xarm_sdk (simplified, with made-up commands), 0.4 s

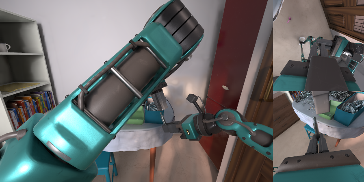R 449 288 128, -7 86 -50, 100 8 0, 10. L 469 333 196, 5 -49 -87, 8 -87 50, 14. Camera 101 71 401, 62 72 -29, 76 -65 0
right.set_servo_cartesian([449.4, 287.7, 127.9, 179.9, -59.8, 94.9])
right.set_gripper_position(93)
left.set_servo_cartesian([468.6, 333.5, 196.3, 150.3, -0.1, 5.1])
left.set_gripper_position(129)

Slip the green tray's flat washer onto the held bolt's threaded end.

right.set_servo_cartesian([449.5, 287.5, 128.0, 179.9, -59.9, 94.9])
right.set_gripper_position(65)
left.set_servo_cartesian([460.4, 332.3, 192.1, 149.7, 9.8, -0.9])
left.set_gripper_position(118)
